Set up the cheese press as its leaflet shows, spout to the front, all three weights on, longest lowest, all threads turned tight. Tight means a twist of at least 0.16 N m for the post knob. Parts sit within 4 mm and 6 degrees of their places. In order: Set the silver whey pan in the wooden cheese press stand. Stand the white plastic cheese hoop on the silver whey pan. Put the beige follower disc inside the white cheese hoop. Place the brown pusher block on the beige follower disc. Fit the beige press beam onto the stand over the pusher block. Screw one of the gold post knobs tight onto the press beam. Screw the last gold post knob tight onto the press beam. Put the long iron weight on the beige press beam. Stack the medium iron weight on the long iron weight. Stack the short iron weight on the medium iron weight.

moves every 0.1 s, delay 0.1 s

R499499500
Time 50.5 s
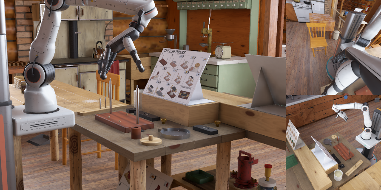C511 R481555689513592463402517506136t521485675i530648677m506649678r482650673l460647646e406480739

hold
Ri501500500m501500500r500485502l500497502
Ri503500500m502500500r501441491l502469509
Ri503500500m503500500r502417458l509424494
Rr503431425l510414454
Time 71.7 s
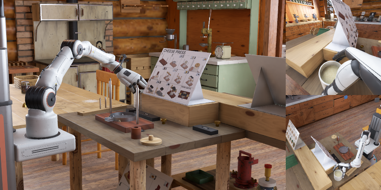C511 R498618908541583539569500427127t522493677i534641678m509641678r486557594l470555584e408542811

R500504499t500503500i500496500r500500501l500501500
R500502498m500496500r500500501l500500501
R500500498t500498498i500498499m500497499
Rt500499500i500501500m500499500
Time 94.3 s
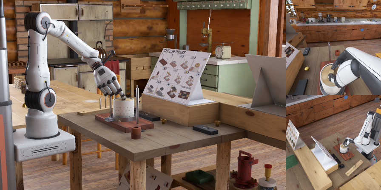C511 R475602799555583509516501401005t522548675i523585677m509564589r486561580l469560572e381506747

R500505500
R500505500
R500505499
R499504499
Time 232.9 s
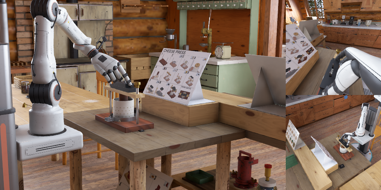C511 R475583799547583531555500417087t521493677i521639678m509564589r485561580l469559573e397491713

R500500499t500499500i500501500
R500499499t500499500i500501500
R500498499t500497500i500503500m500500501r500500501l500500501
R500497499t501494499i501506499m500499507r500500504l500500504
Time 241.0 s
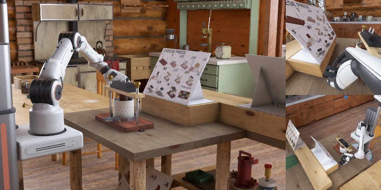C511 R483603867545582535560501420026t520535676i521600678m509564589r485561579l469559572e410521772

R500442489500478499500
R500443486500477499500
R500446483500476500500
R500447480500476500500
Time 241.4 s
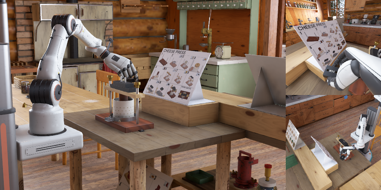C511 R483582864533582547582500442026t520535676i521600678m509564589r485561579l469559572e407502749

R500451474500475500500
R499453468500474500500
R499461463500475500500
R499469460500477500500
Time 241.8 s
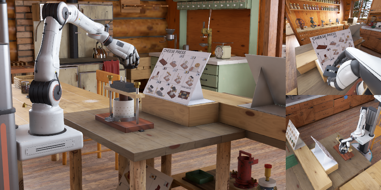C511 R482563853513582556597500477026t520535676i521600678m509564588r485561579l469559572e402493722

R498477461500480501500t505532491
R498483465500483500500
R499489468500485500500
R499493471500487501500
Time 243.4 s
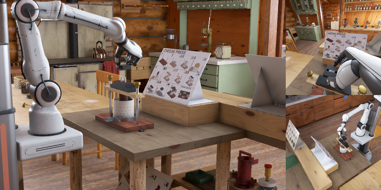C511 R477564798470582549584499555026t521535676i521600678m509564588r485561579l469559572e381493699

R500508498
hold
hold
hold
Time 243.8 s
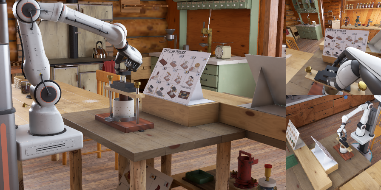C511 R477567798469582548583500555026t521535676i521600678m509564588r485561579l469559572e382492700

hold
R500499500
hold
R500499500
hold
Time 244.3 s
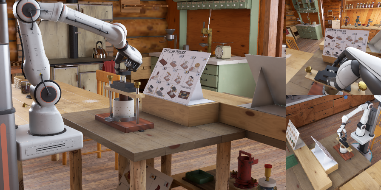C511 R476568798469582548583500555026t521535676i521600678m509564588r485561579l469559572e382492700

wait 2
R500499499501500500500
R500500499501500501500
R499501499501500502500
R499502499
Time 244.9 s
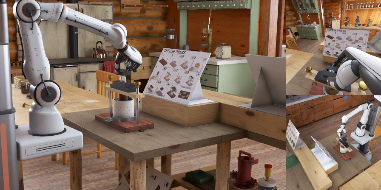C511 R476568798468581548583500555026t521535676i521600678m509564588r485561579l469559572e382492700

R500504499501499501500
R500504500
R500504500
R500504499
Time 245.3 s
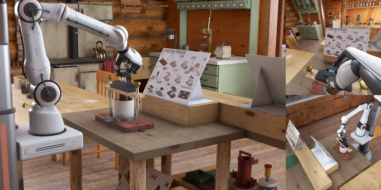C511 R476571798466580549583501556026t521535676i521600678m509564588r485561579l469559572e384492701

R500504499
R500504499
R500504499
R500504499
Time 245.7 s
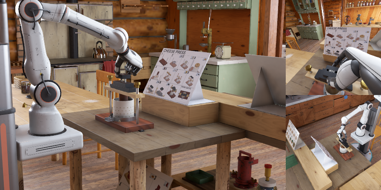C511 R476573798466580549583501556026t521535676i521600678m509564588r485561579l469559572e385492701

R500504499
R500504499
R500504499
R500504499
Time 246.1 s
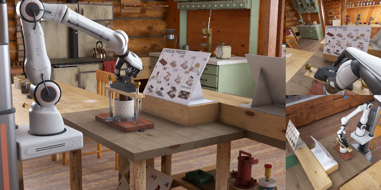C511 R476576798466580549583501556026t521535676i521600678m509564588r485561579l469559572e385492702

R500504499
R500504499
R500504499
hold
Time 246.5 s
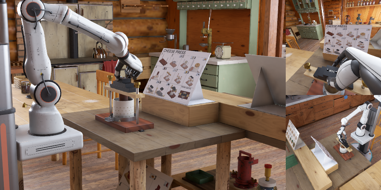C511 R476578798466580549583501556026t522535676i521600678m509564588r485561579l469559572e386492702

hold
Rt503530491i504471492
R499502499t501515497i502486498
R499501499t500499500i500500501
Ri500501500
Rt500498500i500501499
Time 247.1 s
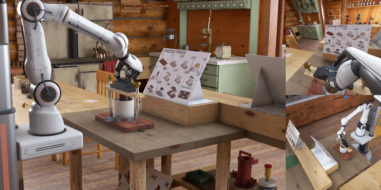C511 R476577798467580549583500556028t522534677i521602679m509564588r485561579l469559572e386492702

Rt500498500i500501499
R500499500t500497500i500502500
R500498500t500492500i500507500m500498507r500500504l500499502
R500497499i500507500m500499508r500497508l501497508
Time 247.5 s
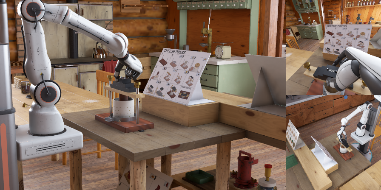C511 R476578798466580549583501556032t522531676i521604678m509564589r485561580l469559572e386492702

R500498499i500503500m500499508r500498505l501498505
Rm500500509r500497508l501498508
Rm500499508r500498506l501499506
Rt499500500m499499506r501498505
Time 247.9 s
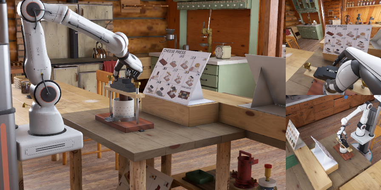C511 R476577798466580549583501556039t522525676i521609678m509562601r486558589l469556581e386492702

R500499500r500500503
R500495500m500500501r500500502
R500490499
R500484499
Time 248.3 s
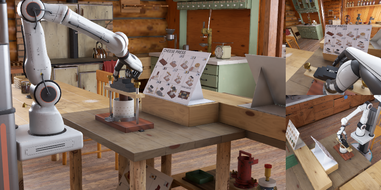C511 R476575798466580549583501556039t521525676i521609678m509562605r486557594l470556584e385492702

R499481499t500497500i500502500
R498473498t500491500i500508500
R496466495t500486500i500513500
R493464492t500484500i500516500
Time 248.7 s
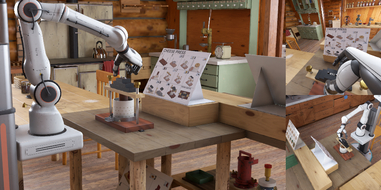C511 R475564797467580549583500556051t521517677i521616678m509562605r486557594l470556584e381493700

R491467490
R494474493
R497482497
R500491499
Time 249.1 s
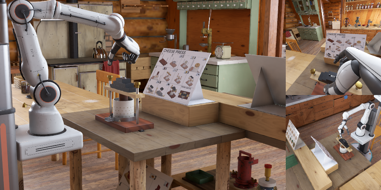C511 R473553794467581549583500556067t521506676i521627678m509562605r486557594l470556584e375494697

hold
hold
hold
hold
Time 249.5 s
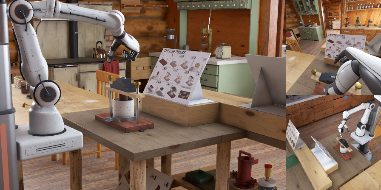C511 R473552794466580549583501556067t521506676i521627678m509562605r486557594l470556584e376494698

hold
hold
hold
hold
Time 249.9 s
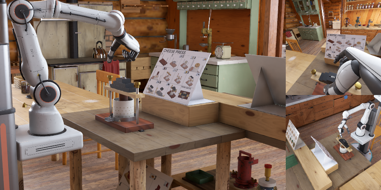C511 R473552794466580549583501556067t521506676i521627678m509562605r486557594l470556584e376494698

hold
hold
hold
hold
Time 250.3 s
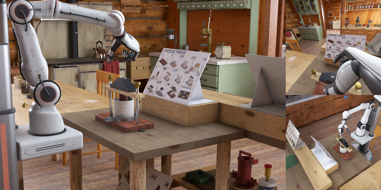C511 R473552794466580549583501556067t521506676i521627678m509562605r486557594l470556584e376494698

done
